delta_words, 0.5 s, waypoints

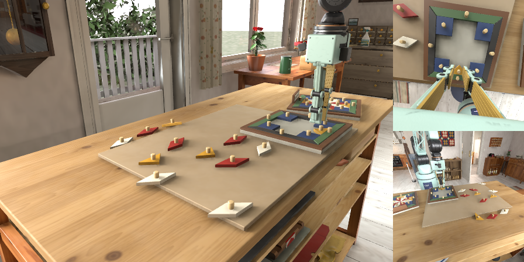R 379 286 907, 0 100 0, 68 0 74, 29. Camera 1198, -1 35 94, 100 2 0

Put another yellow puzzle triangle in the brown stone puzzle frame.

R left 169 up 18 away 58 tipnear 4 cw 21 tipright 4 open 27
